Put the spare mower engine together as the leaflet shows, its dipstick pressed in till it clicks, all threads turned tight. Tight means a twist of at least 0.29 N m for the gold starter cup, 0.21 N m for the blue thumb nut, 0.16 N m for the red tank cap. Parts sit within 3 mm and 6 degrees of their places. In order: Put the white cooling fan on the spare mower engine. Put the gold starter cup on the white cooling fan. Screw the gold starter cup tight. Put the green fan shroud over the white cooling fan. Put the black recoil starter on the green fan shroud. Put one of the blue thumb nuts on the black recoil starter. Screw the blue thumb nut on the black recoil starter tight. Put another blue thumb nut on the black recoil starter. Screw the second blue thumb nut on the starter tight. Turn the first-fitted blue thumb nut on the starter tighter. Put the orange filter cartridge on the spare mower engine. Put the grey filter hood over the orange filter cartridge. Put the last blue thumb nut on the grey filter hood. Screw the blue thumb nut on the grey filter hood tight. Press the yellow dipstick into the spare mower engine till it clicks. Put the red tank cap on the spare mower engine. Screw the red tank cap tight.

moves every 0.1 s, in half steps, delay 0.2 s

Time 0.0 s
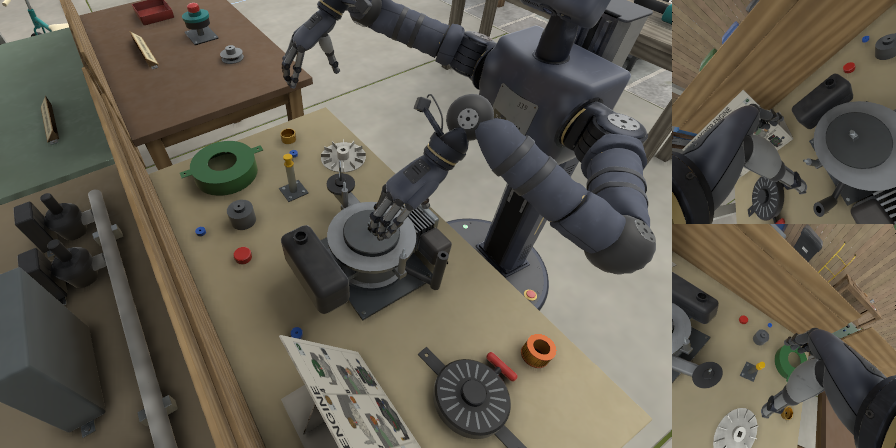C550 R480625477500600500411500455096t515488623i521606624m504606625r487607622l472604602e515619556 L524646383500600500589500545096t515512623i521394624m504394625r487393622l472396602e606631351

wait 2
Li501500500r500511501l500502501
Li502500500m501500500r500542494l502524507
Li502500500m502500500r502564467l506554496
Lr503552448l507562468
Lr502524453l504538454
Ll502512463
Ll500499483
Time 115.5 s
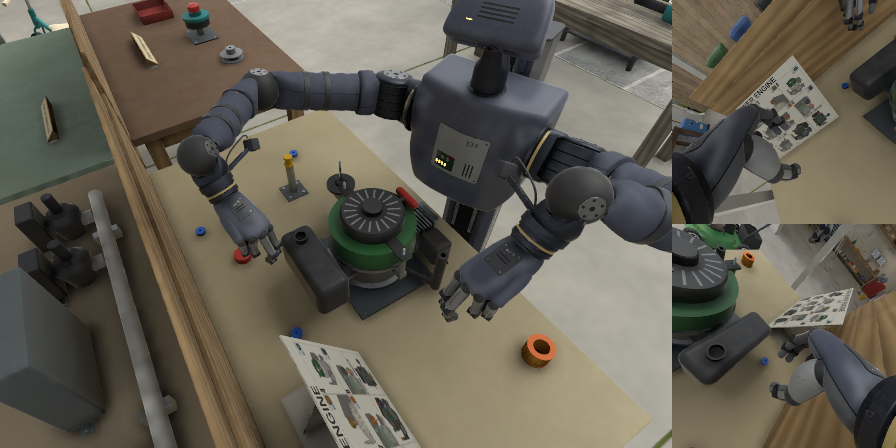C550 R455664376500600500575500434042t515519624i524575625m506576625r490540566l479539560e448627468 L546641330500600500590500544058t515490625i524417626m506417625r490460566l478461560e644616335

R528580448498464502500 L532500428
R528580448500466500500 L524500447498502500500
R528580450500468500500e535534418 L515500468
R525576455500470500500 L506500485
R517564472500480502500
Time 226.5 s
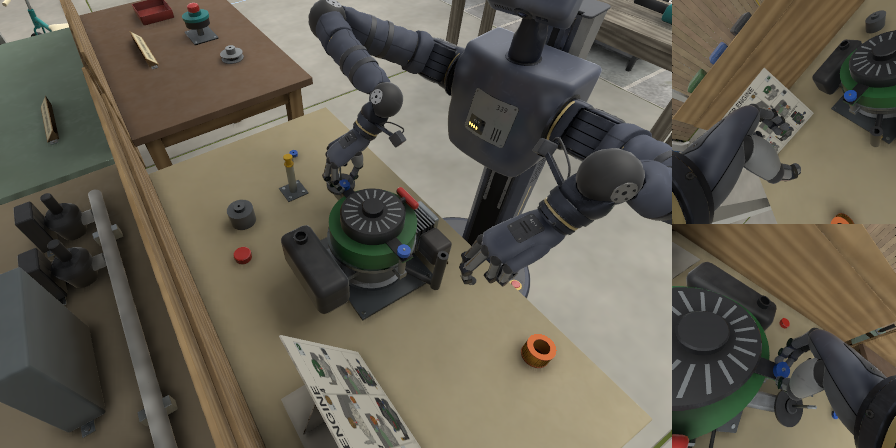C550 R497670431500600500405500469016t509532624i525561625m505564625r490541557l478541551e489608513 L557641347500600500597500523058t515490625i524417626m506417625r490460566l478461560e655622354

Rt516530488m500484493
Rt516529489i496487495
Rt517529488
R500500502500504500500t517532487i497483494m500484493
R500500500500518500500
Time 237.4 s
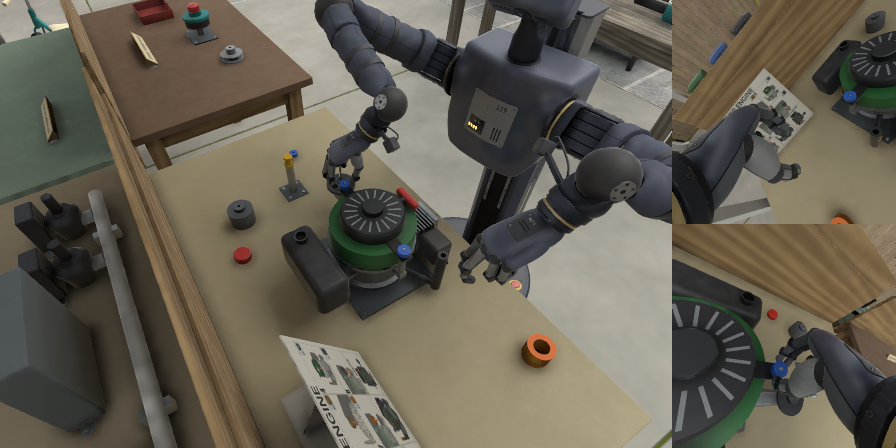C550 R497670432500600500401500485022t515529625i524566626m507565626r490540566l478539559e493600508 L557641347500600500597500523058t515490625i524417626m506417625r490460566l478461560e655622354

Rt504535484i497479492m499483492l501501497
Rt503528488i497483494m500487494r500500497
R500500500500502500500t502524491i497485495m500489495r500500497l500500498
Rl500500498
Rr500500497l500500498
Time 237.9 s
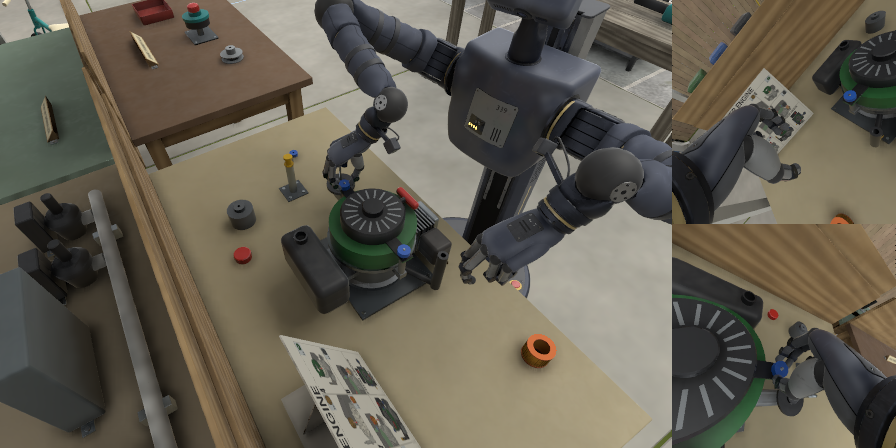C550 R497670432500600501401500485018t515531624i525564625m506563625r490540563l479540556e493600508 L557641347500600500597500523058t515490625i524417626m506417625r490460566l478461560e655622354

hold
Rr500501497l500501498
R500500500500504500500
R500500500500516500500
R500500500500530500500r500501498l500501498e510490473
R500500498500536500500
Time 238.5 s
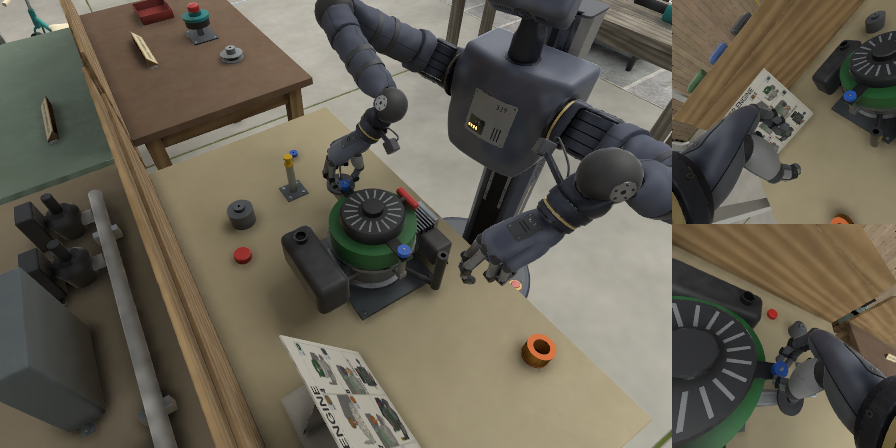C550 R497670432500600501401500487018t515530624i524564625m506563625r490541558l479541553e493600507 L557641347500600500597500523058t515490625i524417626m506417625r490460566l478461560e655622354

R500500500500538500500t506528489i497483495m499487495
R500500500500538500500t508531486i497482493m499485493r499501499
R498500500500534500500t510534484i497480492m499483492r499502499
R500500500500520500500t512534484
R500500500500508500500i496482493r500501500
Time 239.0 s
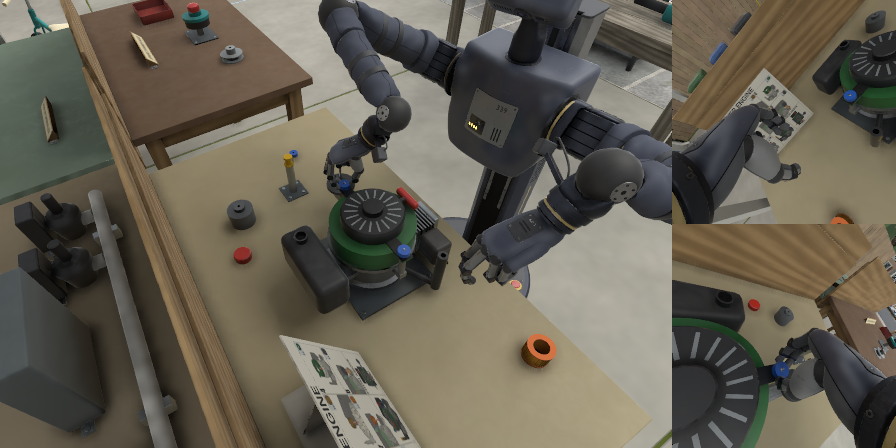C550 R497670431500600500402500520017t509531623i524563625m506564625r490542556l478542551e496599499 L557641347500600500597500523058t515490625i524417626m506417625r490460566l478461560e655622354

Rt514534484
hold
R500500500500502498500t516534484i497481493
R500498500500512498500
R500500500500522500500
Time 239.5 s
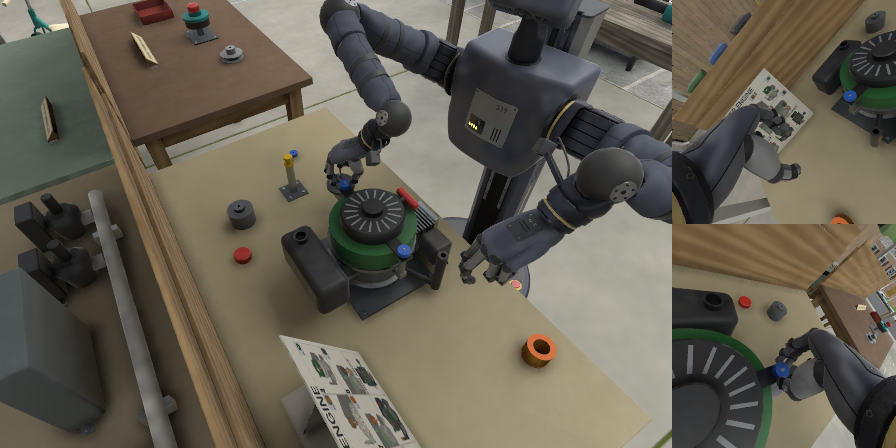C550 R497670431500600500404499529016t508532623i524562625m505563625r490543556l478542551e497599497 L557641347500600500597500523058t515490625i524417626m506417625r490460566l478461560e655622354

R498500500500528500500t517535483e509496479
R498500500500528500500
R498500500500528500500
R498500500500526500500t520534484e511494481
R500500500500518500500
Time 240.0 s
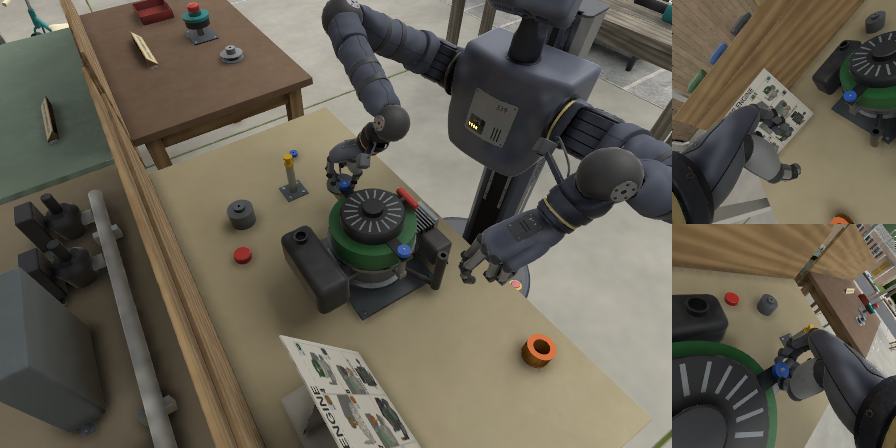C550 R497670431500600500411500546015t506532623i525561625m506564625r490543556l478542551e498599493 L557641347500600500597500523058t515490625i524417626m506417625r490460566l478461560e655622354

Rt523533485i495484493m500484493
Rt523531486m500486494
Rt523530487m500488495
R497498495t518523492i497486495m500491496
Rt506508499i499495499m500497499
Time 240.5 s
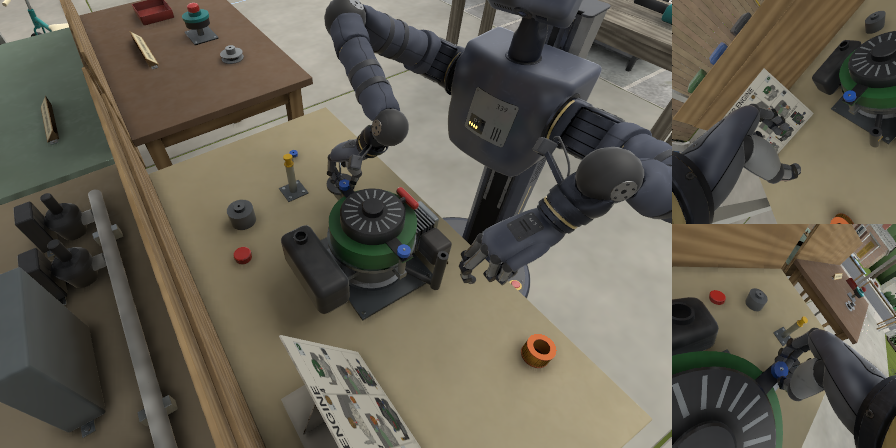C550 R497671432500600501417500556015t507532623i525562625m506562624r490543556l478542551e500598491 L557641347500600500597500523058t515490625i524417626m506417625r490460566l478461560e655622354

Rt499500500i501500500m500501500
Rt500498500i500502500m500502500
Rt501497500i500503500m500503500
Rt502496500i500504500m500504500
Rt506492501i499507500m501508500r500498504l501498502
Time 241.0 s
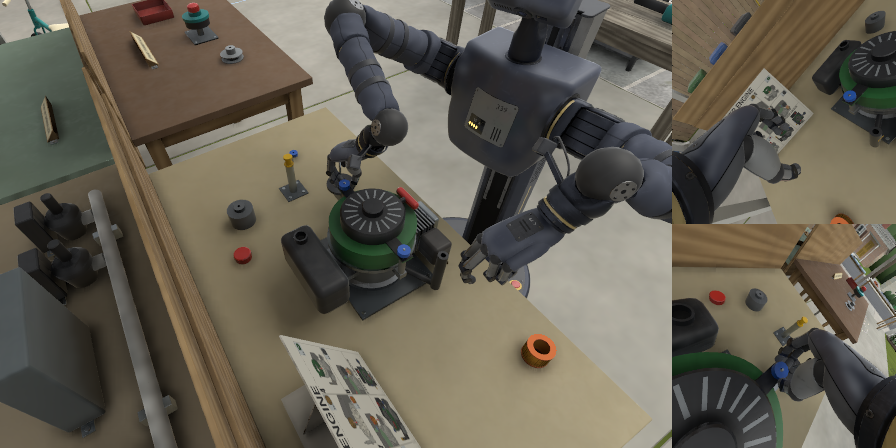C550 R497670432500600500418500557019t505530623i525564626m505564625r490543556l478542551e500598491 L557641347500600500597500523058t515490625i524417626m506417625r490460566l478461560e655622354

Rt509493501i499505500m501509500r500499503l500499503
Rt507496501m501504501r500498507l501498506
Rm500499501r500500504l500499505
Rt501501500m500497500r500500504l500499502
Rr500500502l500500502
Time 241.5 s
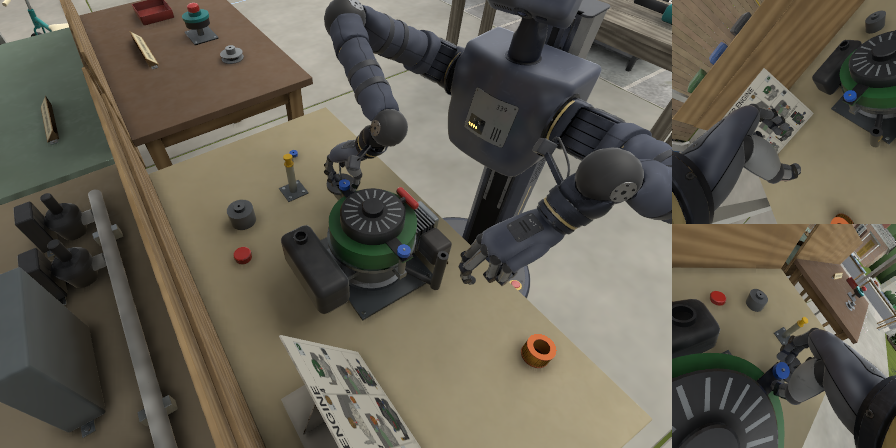C550 R496670431500600500418500557035t514522624i524571626m506573625r490541561l479540555e500598491 L557641347500600500597500523058t515490625i524417626m506417625r490460566l478461560e655622354

Rr500500502
hold
Rr500499501l501500501
Rr500499501
Rl500500501
Rr500500501
Rr500500501
R500496500 L502500500500498500500
R500480500 L516500502500492500500
R500462500 L532500505500484500500
